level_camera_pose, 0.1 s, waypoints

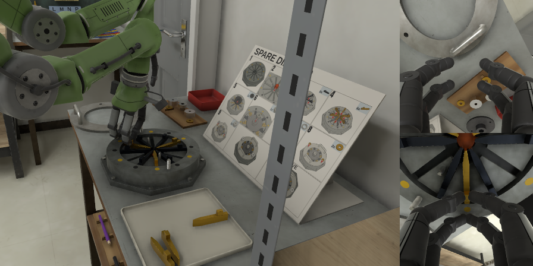R -165 410 784, -18 98 6, -32 0 -95, 2, tips 18 -8 146, 18 10 146, -18 5 146, -18 -5 145. L -155 363 1060, 0 100 0, 23 0 97, 34, tips 18 25 147, 18 -25 147, -18 -25 147, -18 25 147. Base. Camera 472, 3 44 90, 100 -6 0
R459602446482598506468500405002t500500500i500500500m500500500r500500500 L461591515500600500523500597034t500500500i500500500m500500500r500500500 B500500500

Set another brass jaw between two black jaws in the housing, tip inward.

R458603446481598506468499405002t500499500i500501500m500501500r500499500 L461591515500600500522500597034
